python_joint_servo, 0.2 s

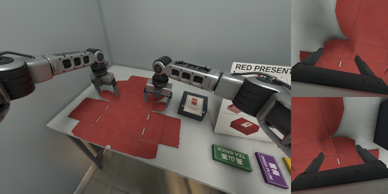R joints 77 12 -85 65 79 -84 67, 526 -31 46, 1 6 -100, -24 -97 -6, 101. L joints 86 26 -103 48 101 -76 7, 590 238 46, -2 -5 -100, -23 -97 6, 102. Torso joints 367. Base. Head 3 43. Camera 122 4 465, 73 4 -69, 5 -100 0
right.servo_j([1.342, 0.201, -1.488, 1.141, 1.376, -1.460, 1.173])
right.gripper.move(0.101)
left.servo_j([1.504, 0.454, -1.801, 0.840, 1.759, -1.333, 0.129])
left.gripper.move(0.102)
torso.move(0.367)
base.move(0.000, 0.000, 0.000)
head.move(0.049, 0.758)

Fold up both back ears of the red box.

right.servo_j([1.370, 0.170, -1.457, 1.122, 1.392, -1.474, 1.179])
right.gripper.move(0.090)
left.servo_j([1.536, 0.459, -1.775, 0.888, 1.776, -1.368, 0.169])
left.gripper.move(0.090)
